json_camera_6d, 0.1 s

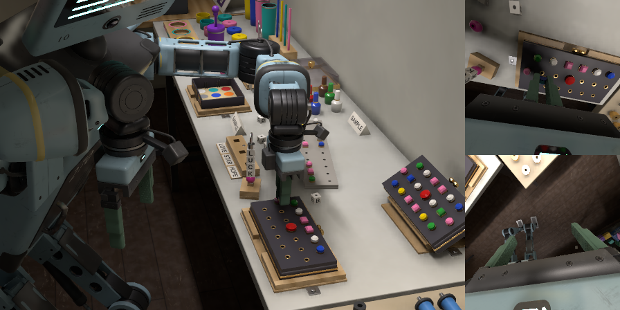R -152 94 980, 0 87 50, -23 48 -84, 110. L 106 87 1352, 0 87 50, 23 49 -84, 13. Base. Camera 827, 0 -87 -50
{"right": {"position": [-0.152, 0.094, 0.980], "rotation": [0.972, 0.114, -0.205, -0.235, 0.482, -0.844], "gripper": 0.110}, "left": {"position": [0.106, 0.087, 1.352], "rotation": [0.973, -0.112, 0.200, 0.229, 0.487, -0.843], "gripper": 0.013}, "base": [0.000, 0.000, 0.000]}

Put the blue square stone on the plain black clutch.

{"right": {"position": [-0.152, 0.094, 0.980], "rotation": [0.972, 0.115, -0.205, -0.235, 0.482, -0.844], "gripper": 0.110}, "left": {"position": [0.106, 0.086, 1.352], "rotation": [0.974, -0.110, 0.199, 0.228, 0.486, -0.844], "gripper": 0.000}, "base": [0.000, 0.000, 0.000]}
